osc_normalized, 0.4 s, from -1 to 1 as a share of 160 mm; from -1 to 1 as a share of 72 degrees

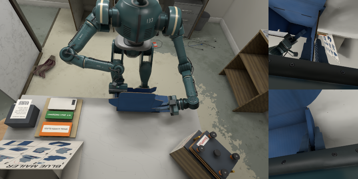R 485 -102 837, 67 -1 -74, 0 -100 0, 9. L 527 143 871, 0 -91 -41, 100 -1 2, 10. Base. Camera 908 -82 1687, -52 9 -85, 0 99 10

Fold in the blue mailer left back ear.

[0.000, 0.000, 0.000, 0.000, 0.000, 0.000, 0.92, 0.010, 0.118, 0.011, 0.137, -0.373, -0.147, 1.00, 0.000, 0.000, 0.000]
